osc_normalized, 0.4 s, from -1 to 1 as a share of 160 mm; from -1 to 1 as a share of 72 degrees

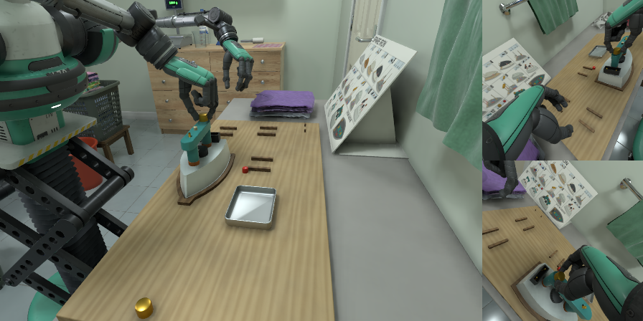R 443 45 153, 2 0 -100, 96 29 2, 6, tips 15 32 124, 16 61 125, 6 44 72, -10 40 64, -21 39 58. L 452 312 155, -13 -23 -96, -87 49 0, 36, tips 15 -21 125, 24 -73 126, 7 -72 126, -10 -40 66, -21 -39 59. Base. Camera 669 -533 364, -21 85 -48, 98 21 -4

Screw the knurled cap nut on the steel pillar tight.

[0.004, -0.007, -0.005, -0.008, 0.002, -0.685, 1.00, 0.001, 0.010, -0.003, 0.000, -0.010, -0.004, 0.001, 0.001, -0.016, 0.000, 0.000, -0.019, -0.003, 0.000, -0.009, 0.000, 0.000, 0.000, 0.000, 0.000, 0.000, 0.24, 0.000, 0.000, 0.000, 0.000, 0.000, 0.000, 0.000, 0.000, 0.000, 0.000, 0.000, 0.000, 0.000, 0.000, 0.000, 0.000, 0.000, 0.000]
